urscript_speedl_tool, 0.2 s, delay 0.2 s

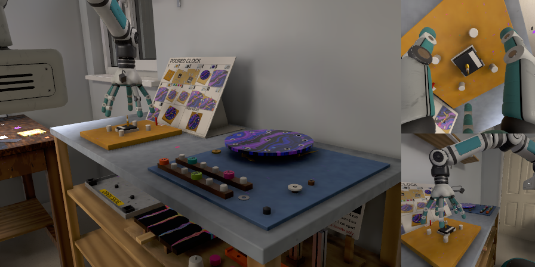R -272 200 1185, -7 100 -5, -65 -1 76, 158, tips 0 -90 147, 85 -28 147, 53 72 147, -52 72 147, -86 -28 146. Base. Camera 295, -1 24 97, 100 4 0

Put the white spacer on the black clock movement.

speedl(in_tool([-0.002, -0.037, 0.003, 0.00, 0.00, 0.00]), a=5)
rq_move(17)
set_thumb([0.000, 0.034, 0.004])
set_index([-0.032, 0.011, 0.004])
set_middle([-0.020, -0.025, 0.003])
set_ring([0.025, -0.028, 0.002])
set_little([0.034, 0.012, 0.001])
set_base([0.000, 0.000, 0.00])
